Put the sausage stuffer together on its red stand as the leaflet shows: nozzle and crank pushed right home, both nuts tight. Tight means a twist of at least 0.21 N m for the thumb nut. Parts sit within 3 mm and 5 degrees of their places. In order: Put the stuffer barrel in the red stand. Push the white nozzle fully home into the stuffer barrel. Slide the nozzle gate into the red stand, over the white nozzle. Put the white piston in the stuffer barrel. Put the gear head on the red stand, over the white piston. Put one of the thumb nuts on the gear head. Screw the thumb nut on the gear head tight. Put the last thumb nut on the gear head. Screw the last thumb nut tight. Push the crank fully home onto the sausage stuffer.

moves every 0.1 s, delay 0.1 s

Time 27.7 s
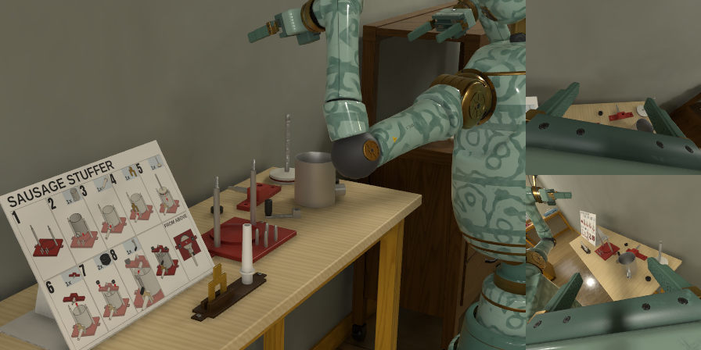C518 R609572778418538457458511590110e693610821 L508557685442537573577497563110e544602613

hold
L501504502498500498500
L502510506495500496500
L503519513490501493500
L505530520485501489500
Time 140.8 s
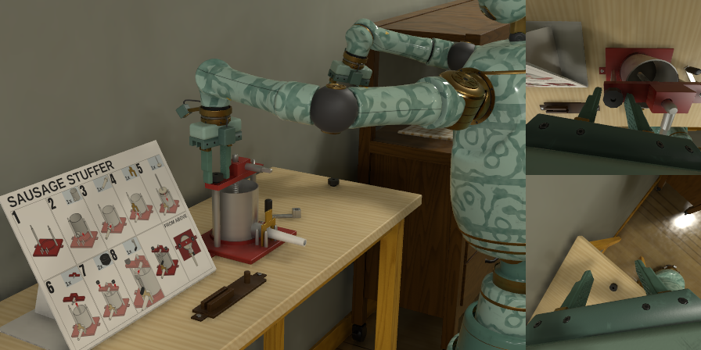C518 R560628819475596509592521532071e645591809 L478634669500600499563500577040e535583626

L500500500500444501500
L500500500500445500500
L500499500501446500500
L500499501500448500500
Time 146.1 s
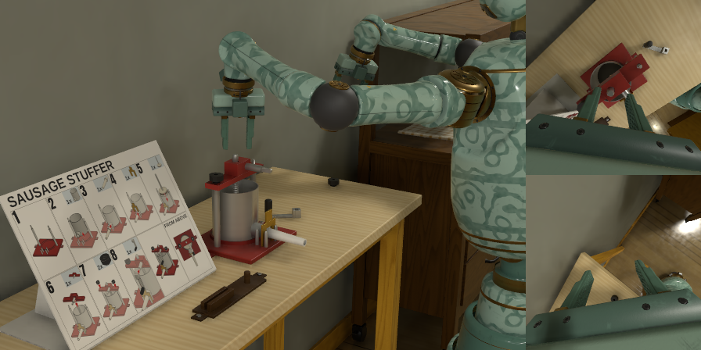C518 R564625830470594516593525526071e652590813 L489621686497599511599501512042e535582626

L534509554506477497500e490497516
L533513553505478496500e489495521
L532516552505479495500
L531519550504480495500
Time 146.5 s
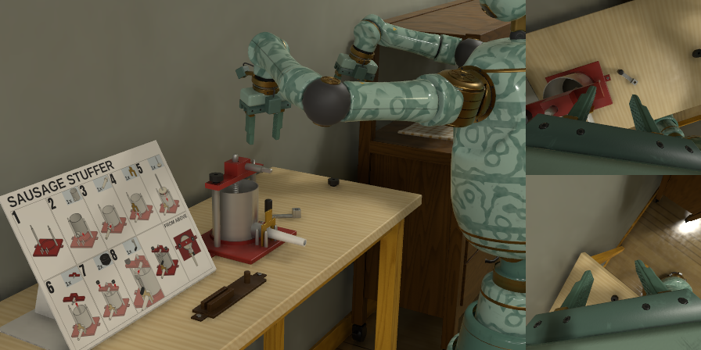C518 R564625830470594516593525526071e652590813 L505624711495598520587494550058e531581633

L531522550502480496500
L531524550501479496500
L531526549501479495500
L530526548500480495500
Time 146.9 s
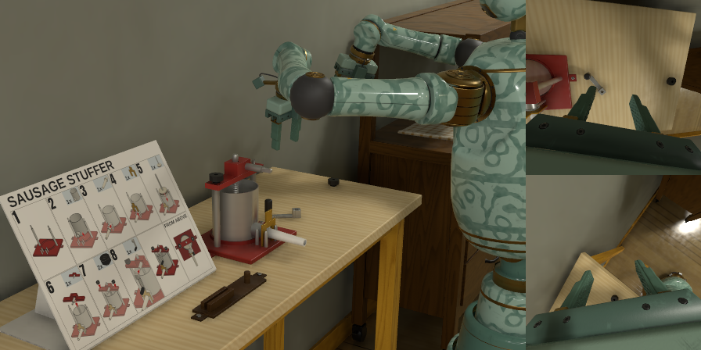C518 R564625830470594516593525526071e652590813 L519633732495598521566488574058e526582649

L529527547499480495500e495509551
L529528547498479495500
L529529546497478495500
L529530546496478495500
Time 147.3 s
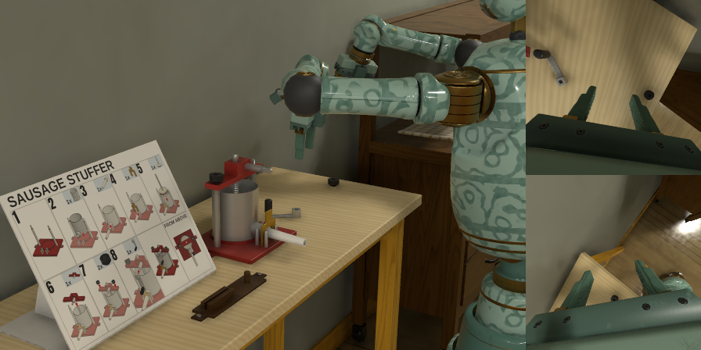C518 R564625830470594516593525526071e651590813 L532645753496598517539486591058e525586672

L528530545495477496500
L527528543494477497500
L524525537494479497500
L521521530494482497500
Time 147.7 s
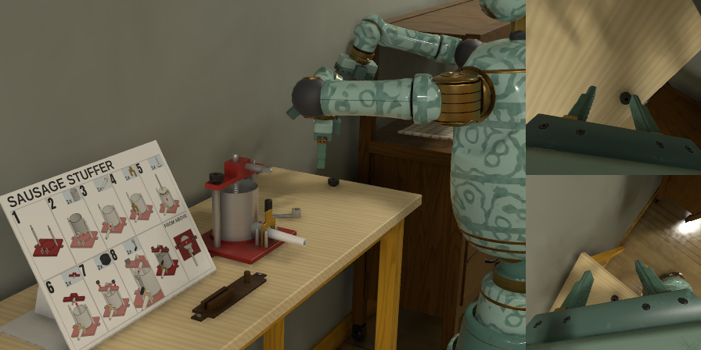C518 R564625830470594516593525526071e651590813 L545657772498600508505492600058e532594698

L514515521495487498500
L508509512497492500500
L504504506499496500500
hold
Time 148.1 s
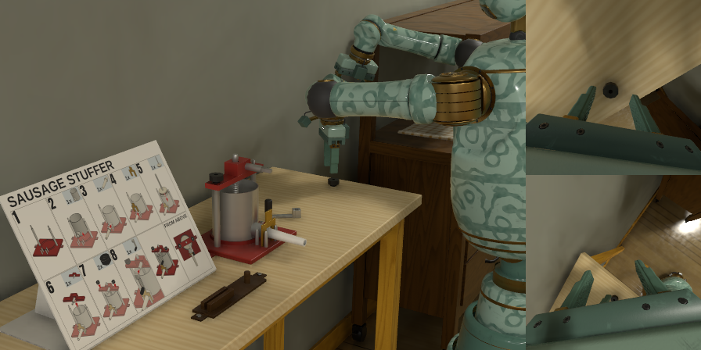C518 R564625830470594516593525526071e651590813 L552664782500600499484501599058e541598712

hold
hold
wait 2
L499500499
R501499499
